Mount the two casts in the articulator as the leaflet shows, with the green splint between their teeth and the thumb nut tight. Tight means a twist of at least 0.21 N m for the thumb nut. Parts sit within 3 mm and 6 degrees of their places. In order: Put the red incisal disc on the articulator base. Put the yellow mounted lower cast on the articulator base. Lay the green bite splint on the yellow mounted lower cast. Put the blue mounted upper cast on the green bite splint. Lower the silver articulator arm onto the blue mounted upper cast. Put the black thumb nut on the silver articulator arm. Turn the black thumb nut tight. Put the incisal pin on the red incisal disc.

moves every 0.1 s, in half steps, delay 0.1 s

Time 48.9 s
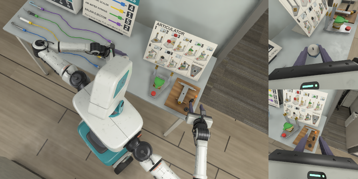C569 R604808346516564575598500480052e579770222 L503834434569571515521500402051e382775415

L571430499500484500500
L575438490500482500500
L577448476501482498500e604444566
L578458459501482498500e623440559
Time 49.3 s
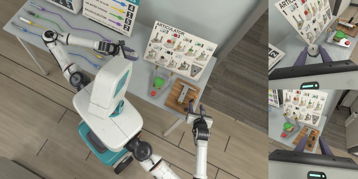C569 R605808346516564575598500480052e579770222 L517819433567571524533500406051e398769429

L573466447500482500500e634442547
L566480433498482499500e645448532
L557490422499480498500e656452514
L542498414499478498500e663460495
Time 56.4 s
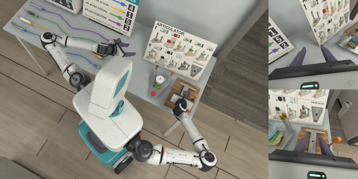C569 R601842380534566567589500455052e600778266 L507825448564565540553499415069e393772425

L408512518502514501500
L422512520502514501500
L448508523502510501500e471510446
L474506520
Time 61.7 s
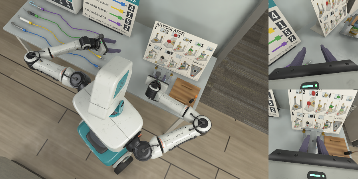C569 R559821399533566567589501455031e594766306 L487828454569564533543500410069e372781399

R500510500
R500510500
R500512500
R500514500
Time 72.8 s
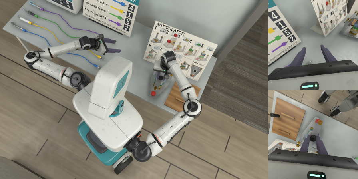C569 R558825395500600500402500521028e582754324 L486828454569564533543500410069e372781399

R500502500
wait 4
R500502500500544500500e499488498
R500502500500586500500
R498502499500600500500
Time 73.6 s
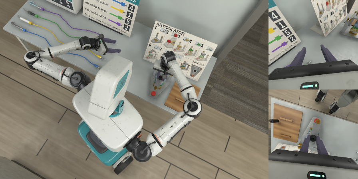C569 R558825395500600500410500543028e581753324 L487828454569564533543500410069e372781399

R500502500500600500500
R500502500499600502500
R500502500499602502500
R500502500500602500500e494484500
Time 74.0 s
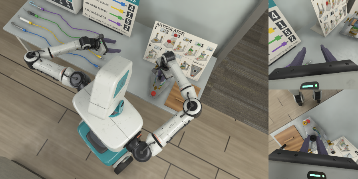C569 R558825395500600500465500594028e581751324 L486828454569564533543500410069e372781399

R500502500500600500500
R500502500499600502500
R500502500501600502500e494482498
R498502499502600501500
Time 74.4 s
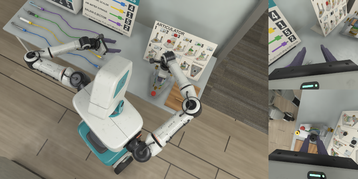C569 R558825395500600500540500592028e579748324 L486828454569564533543500410069e372781399

R498502499500600500500
R500502500499602502500
R499502502499602502500
R500502500499600502500e487478501
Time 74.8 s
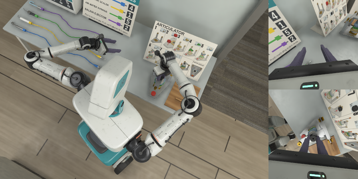C569 R558825395500600500592500538028e578744324 L487828454569564533543500410069e372781399

R500502500502600501500
R498502499502600501500
R499502502500600500500
R499502502499600502500
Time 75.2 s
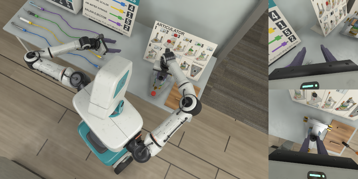C569 R558825395500600501593500463028e575739324 L487828454569564533543500410069e372781399

R499502502499602502500
R499502502502600501500
R500502500502600501500
R499502502500600500500e476476504
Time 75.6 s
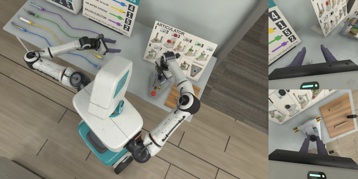C569 R558825395500600501542500409028e572735325 L486828454569564533543500410069e372781399

R499502502500600500500
R499502502500600500500
R500502500502602501500e489488501
R500502500502602501500
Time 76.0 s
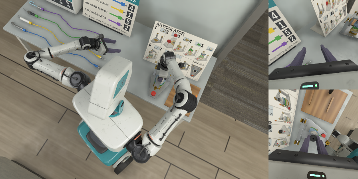C569 R558825395500600500466500406028e567731326 L486828454569564533543500410069e372781399

R500502500500592500500
R499502502500556500500
R499502502500520500500
hold
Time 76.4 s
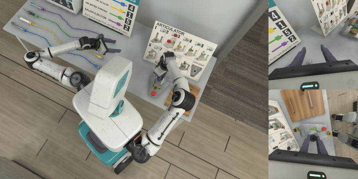C569 R558825395500600500422500437028e564728326 L486828454569564533543500410069e372781399

hold
R500502500
R500502500500498500512
hold
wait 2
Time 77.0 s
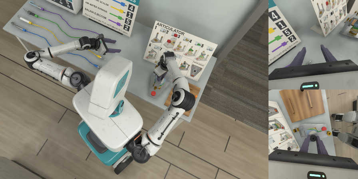C569 R558825395500600500422500437028e564728327 L486828454569564533543500410069e372781399

hold
hold
R500500500502488501500
R500500500502448501500
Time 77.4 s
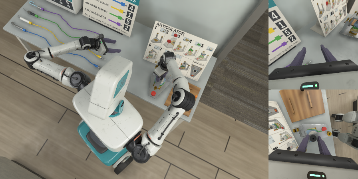C569 R558826395500600500423500436040e564728327 L486828454569564533543500410069e372781399

R500500500501410498500
R501498502501396498500
R500500500500394500500
R500500500500394500500
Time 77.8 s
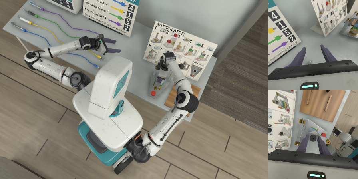C569 R557825396500600501479501402040e568732325 L487828454569564533543500410069e372781399

R500500500501396498500
R500500500501396498500
R500500500500394500500
R499500502500394500500
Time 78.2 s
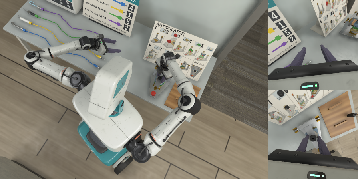C569 R557825395500600501556500417040e573737325 L486828454569564533543500410069e372781399

R500500500501396498500
R500500500501396498500
R500500500500394500500e509514498
R500500500500394500500
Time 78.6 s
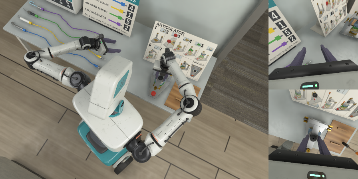C569 R557825395500600501598500483040e577742324 L486828454569564533543500410069e372781399

R500500500500396500500
R500500500500396500500
R500500500500396500500
R500500500500394500500
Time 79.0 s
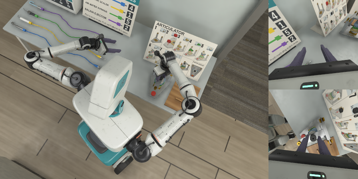C569 R558825395500600501581500559040e579746324 L487828454569564533543500410069e372781399

R500500500501394498500
R500500500501396498500e504510501
R500500500500396500500
R499500502500394500500
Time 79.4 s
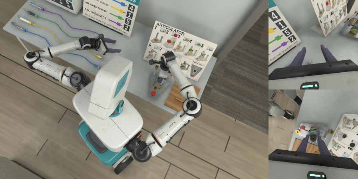C569 R557825395500600501514499599040e580749324 L487828454569564533543500410069e372781399

R500502500500394500500
R500500500501396498500
R500500500501396498500e502508499
R500500500501394498500
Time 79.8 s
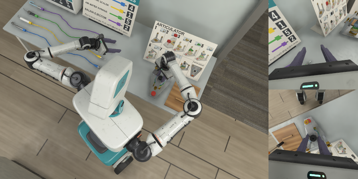C569 R557825396500600501438499579040e581753324 L487828454569564533543500410069e372781399

R500500500500408500500
R500500500498448499500
hold
R498500499500498500500
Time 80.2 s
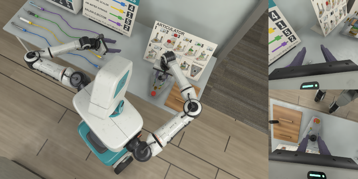C569 R558825396500600500407500536040e582755324 L487828454569564533543500410069e372781399

R500500500500500500460
hold
hold
hold
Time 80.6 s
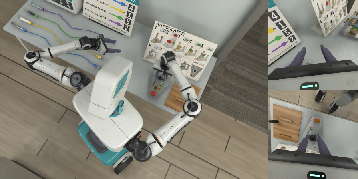C569 R558825396500600500407500536038e582755324 L487828454569564533543500410069e372781399

hold
hold
R500500500500514500500
R500500500500552500500
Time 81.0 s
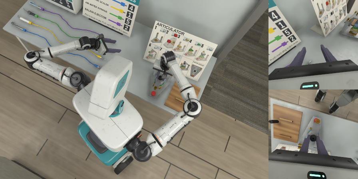C569 R558825396500600500407500537028e582755324 L487828454569564533543500410069e372781399

R500500500500586500500
R498500499500600500500e497484497
R498500499500602500500
R500500500499602502500
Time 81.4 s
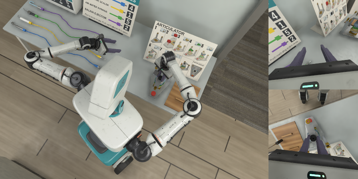C569 R558825396501600501448500585028e581753324 L487828454569564533543500410069e372781399

R500500500499602502500
R500500500500604500500e494482498
R500500500500604500500
R500500500500602500500
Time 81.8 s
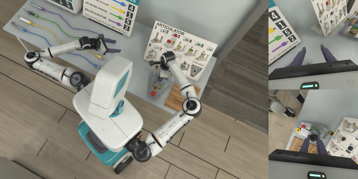C569 R558825396500600500524500597028e580750324 L487828454569564533543500410069e372781399

R500500500501602502500
R500500500501602502500
R500500500500602500500e489478501
R499500502500602500500
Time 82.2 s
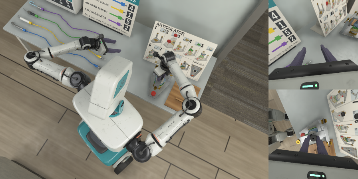C569 R558825395500600501585500552028e579747324 L487828454569564533543500410069e372781399

R499500502500602500500
R500500500502602501500
R500500500502602501500
R499500502502604501500
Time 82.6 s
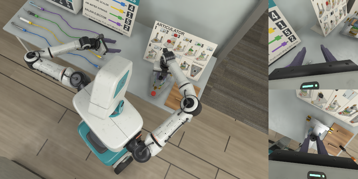C569 R557825395500600500597500477028e577742324 L487828454569564533543500410069e372781399

R501500502500604500500e485478502
R501500502500602500500
R502500501502602501500
R502500501502602501500
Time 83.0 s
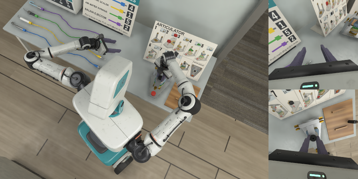C569 R557825395500600500553500415028e574738325 L486828454569564533543500410069e372781399

R502500501500602500500e479474502
R499500502500602500500
R500500500501602498500
R502500501501602498500
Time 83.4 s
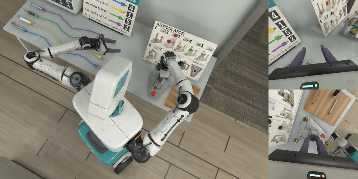C569 R557825395500600500477500403028e570733325 L486828454569564533543500410069e372781399

R502500501500602500500
R502500501500602500500
R502500501500590500500
R500500500500550500500
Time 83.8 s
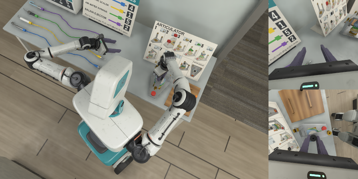C569 R557825396499600501416500446028e565729326 L486828454569564533543500410069e372781399

R500500500501516498500
hold
hold
R502500501500498500512
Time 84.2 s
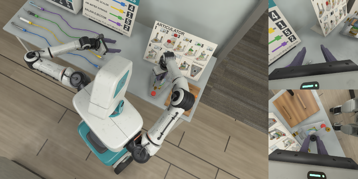C569 R557825396500600501409500458028e563728327 L486828454569564533543500410069e372781399

hold
hold
hold
hold
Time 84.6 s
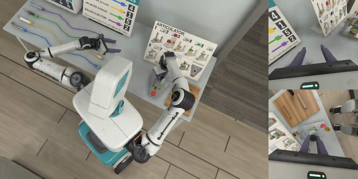C569 R557825396500600501409500458038e563728327 L487828454569564533543500410069e372781399

hold
R498500499500488500500
R498500499500448500500
R501500498501410498500
